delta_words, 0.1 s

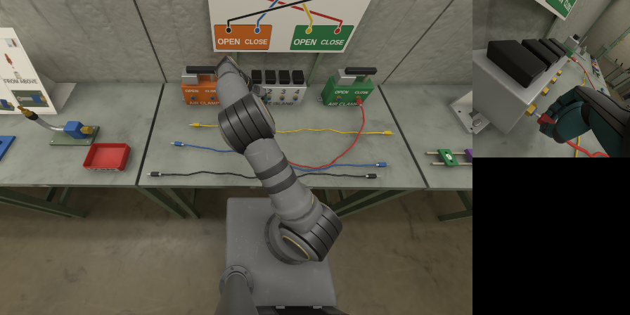R 80 563 550, 0 98 18, 100 0 0, 9, tips 12 29 103, 16 51 105, 3 51 104. Base. Head 0 62. Camera 618, 0 88 47, 100 0 0

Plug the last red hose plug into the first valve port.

R away 5 close 9t504531483i501478489m501489495 E500500
